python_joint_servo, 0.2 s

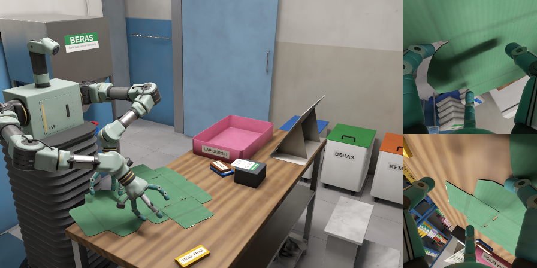R joints 86 23 -102 75 -128 51 86, 713 -74 903, 56 26 -78, -73 61 -32, 115, tips 0 -66 147, 56 33 147, -57 33 147. L joints 98 15 -116 115 -128 58 94, 436 -48 882, 19 -33 -93, 98 2 19, 115, tips 0 66 147, 57 -33 146, -57 -33 147. Torso joints 362. Base. Camera 1438 -922 1664, -49 79 -38, 85 53 1
right.servo_j([1.505, 0.401, -1.776, 1.311, -2.235, 0.887, 1.509])
right.gripper.move(0.115)
right.move_thumb(0.000, -0.066, 0.147)
right.move_index(0.056, 0.033, 0.147)
right.move_middle(-0.057, 0.033, 0.147)
left.servo_j([1.704, 0.257, -2.021, 2.011, -2.227, 1.008, 1.640])
left.gripper.move(0.115)
left.move_thumb(0.000, 0.066, 0.147)
left.move_index(0.057, -0.033, 0.146)
left.move_middle(-0.057, -0.033, 0.147)
torso.move(0.362)
base.move(0.000, 0.000, 0.000)

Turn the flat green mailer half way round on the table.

right.servo_j([1.544, 0.450, -1.811, 1.360, -2.031, 0.962, 1.249])
right.gripper.move(0.120)
right.move_index(0.064, 0.036, 0.146)
left.servo_j([1.716, 0.358, -2.052, 2.092, -2.224, 0.968, 1.556])
left.gripper.move(0.116)
left.move_index(0.057, -0.033, 0.147)
torso.move(0.363)
